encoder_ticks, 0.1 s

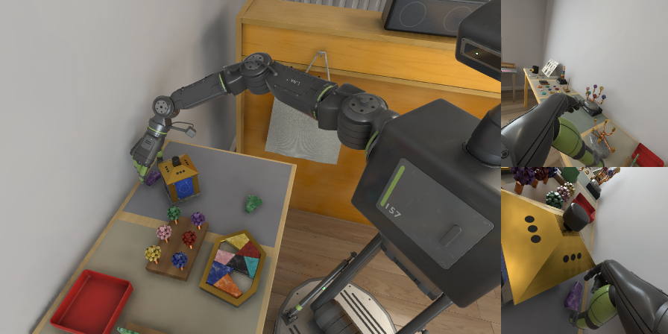R joints 75 82 -102 58 142 -44 -85, 440 -627 37, 10 -15 -98, 85 53 1, 45, tips 15 6 125, 15 88 126, 6 44 74, -10 40 66, -22 39 59. L joints 42 38 -17 142 34 -87 92, 462 134 345, 49 -68 -55, -87 -44 -24, 96, tips 15 12 123, 21 -106 124, 4 -106 125, -13 -107 122, -28 -104 102. Torso joints 457. Base. Camera 529 94 755, -38 -58 -72, -85 52 3
2903,2976,892,2711,3662,1548,1085,45,15,6,125,15,88,126,6,44,74,-10,40,66,-22,39,59,2522,2484,1855,3662,2432,1054,3094,96,15,12,123,21,-106,124,4,-106,125,-13,-107,122,-28,-104,102,457,0,0,2048

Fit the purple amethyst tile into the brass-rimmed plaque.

2864,2959,897,2685,3709,1554,1038,45,15,6,125,15,88,126,6,44,74,-10,40,66,-21,39,59,2522,2484,1855,3662,2432,1053,3094,96,15,12,123,21,-106,124,4,-106,125,-13,-107,122,-28,-104,102,457,0,0,2048
